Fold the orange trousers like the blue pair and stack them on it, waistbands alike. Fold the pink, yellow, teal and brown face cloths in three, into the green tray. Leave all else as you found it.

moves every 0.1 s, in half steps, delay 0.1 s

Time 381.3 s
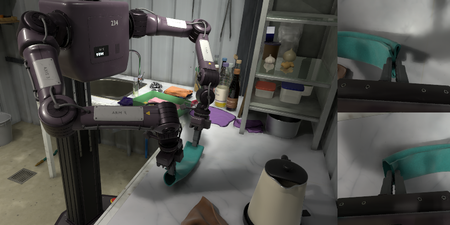C525 R511647442513596524545473585004e432574402 L535648489487596476545527585007e536539568

R516454459495504504500e532438479 L521454456505502496500
R517458452495504504500e529438482 L524458450507504498500
R518460443493504502500e527440485 L525460441507504498500
R521464440495504504500e530438490 L526462437505504496500
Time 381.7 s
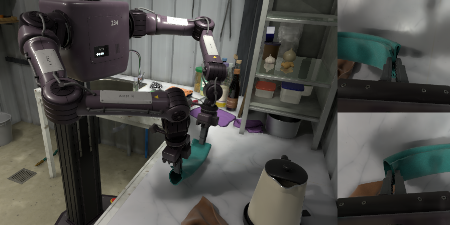C525 R515638431511598519548478585004e438560397 L541638477488597481548523585007e538535556

R520464442495504504500e528436494 L526464437505504496500
R520462442493504502500e527438498 L525462438505504496500
R519464446493504502500e528444504 L523464444504504495500
R509476469496502502500e521466506 L513478467502502497500
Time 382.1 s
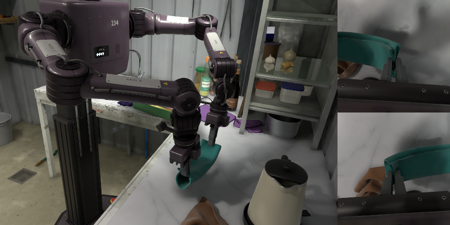C525 R521631418509598515551482584004e443547396 L548630464490598484551518584007e538531542

R500490490
hold
hold
hold
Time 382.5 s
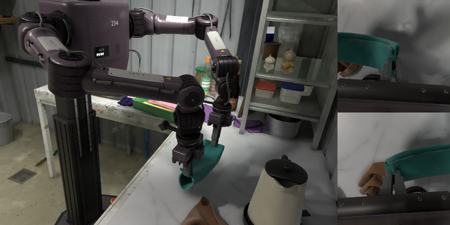C525 R521629417509599515551483584004e443545396 L548630462491598485551518584007e538531540

hold
B500500501
B500500506
B500500513
B500500520
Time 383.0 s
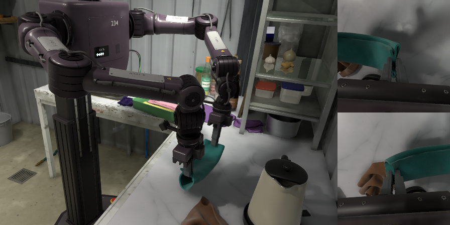C525 R522630418509598515550483585004e445546397 L549630464491598485550518585007e538531542

R498498503 B500500527
B500500533
B500500540
B500500546
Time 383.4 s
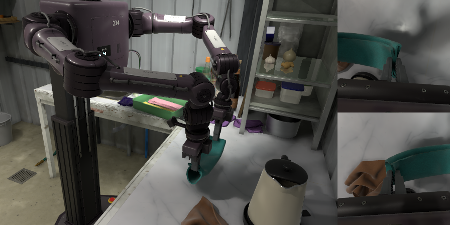C525 R530630428507599516542483589004e457546400 L553630476492598484542518589007e534531554

B500500551
B500500556
B500500561
B500500566
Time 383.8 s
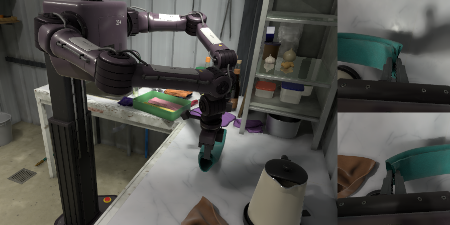C525 R542630448505599516527483595004e475546408 L557630499495598483527518595007e525531574

B500500570
B500500574
B500500576
B500500578
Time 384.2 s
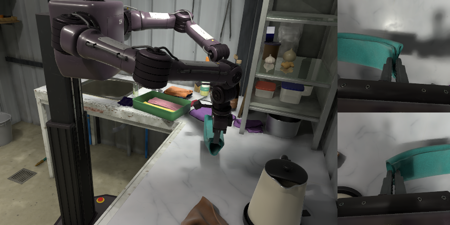C525 R553630477501599517506483598004e497546424 L556630530499598482505518598007e508531596

B500500580
B500500582
B500500582
B500500582
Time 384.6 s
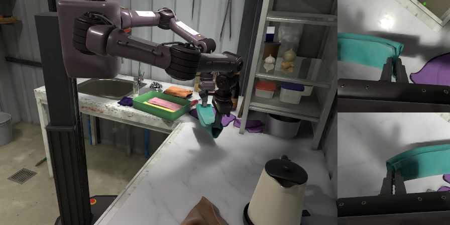C525 R558630512497599517481483597004e517546447 L547630564503598483481518597007e484531617

B500500582
B500500581
B500500579
B500500577
